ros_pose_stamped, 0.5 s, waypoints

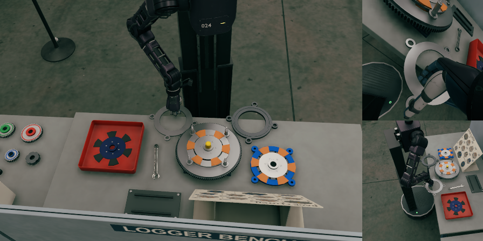R 121 -172 861, -32 13 -94, 91 -25 -34, 57, tips 14 -21 99, 18 49 106, 3 49 105, -10 50 102, -18 32 46. Base. Camera 1127 -199 2170, -58 2 -81, 13 99 -7
pose: {position: {x: 0.1205, y: -0.1724, z: 0.8609}, orientation: {x: -0.787, y: -0.592, z: 0.089, w: 0.149}}
gripper: {position: 0.0568}
thumb: {thumb_x: 0.0137, thumb_y: -0.0207, thumb_z: 0.0990}
index: {index_x: 0.0177, index_y: 0.0487, index_z: 0.1055}
middle: {middle_x: 0.0034, middle_y: 0.0487, middle_z: 0.1052}
ring: {ring_x: -0.0103, ring_y: 0.0495, ring_z: 0.1018}
little: {little_x: -0.0179, little_y: 0.0319, little_z: 0.0462}
base: {forward: 0.0000, left: 0.0000, turn_left: 0.000}

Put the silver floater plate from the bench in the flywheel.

pose: {position: {x: 0.1099, y: -0.1682, z: 0.8417}, orientation: {x: -0.777, y: -0.585, z: 0.128, w: 0.197}}
gripper: {position: 0.0564}
thumb: {thumb_x: 0.0136, thumb_y: -0.0210, thumb_z: 0.0991}
index: {index_x: 0.0177, index_y: 0.0485, index_z: 0.1049}
middle: {middle_x: 0.0035, middle_y: 0.0501, middle_z: 0.1056}
ring: {ring_x: -0.0103, ring_y: 0.0497, ring_z: 0.1018}
little: {little_x: -0.0179, little_y: 0.0319, little_z: 0.0461}
base: {forward: -0.0001, left: -0.0005, turn_left: 0.000}
